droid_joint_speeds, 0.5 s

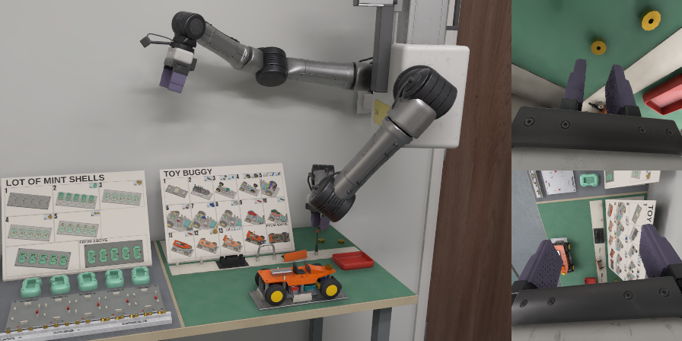R joints 92 -4 -55 43 58 -98 20, 703 20 1334, 29 11 -95, 34 -94 0, 94. L joints 36 -8 -96 87 37 -91 -37, 228 -171 852, 0 0 -100, -71 70 0, 26. Torso joints 486. Base. Camera 516 1584 1496, -4 -97 -25, -100 3 2

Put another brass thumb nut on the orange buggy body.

[0.00, 0.00, 0.00, 0.00, 0.00, 0.00, 0.00, 0.00, -0.08, -0.01, -0.06, -0.23, -0.07, 0.21, -0.07, 0.68, 0.000, 0.000, 0.000, 0.000]
